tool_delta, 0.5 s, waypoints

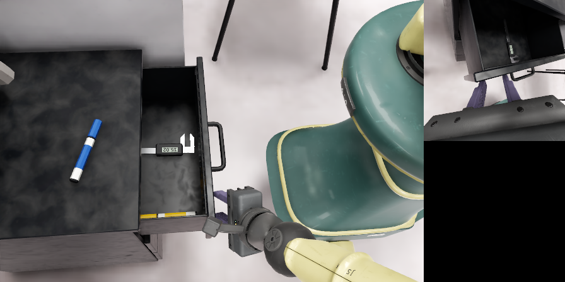R 51 668 174, -39 78 48, -7 -55 84, 36. Camera 803, 4 90 43, 100 -5 0

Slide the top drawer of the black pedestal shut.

R604501539500516500501
